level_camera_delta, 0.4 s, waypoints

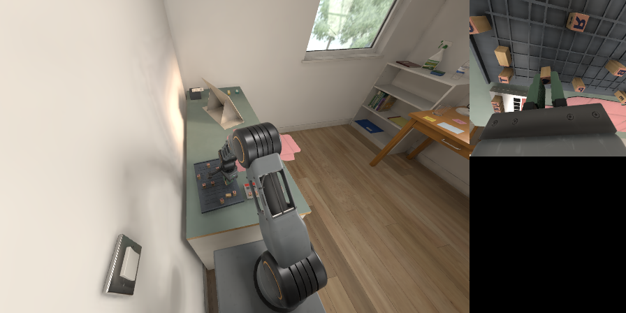R -34 696 500, 0 100 0, -61 0 79, 14. Base. Head -11 46. Camera 746, 0 72 70, 100 0 0

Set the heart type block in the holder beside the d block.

R508471499500520500494 B500500500 E500500
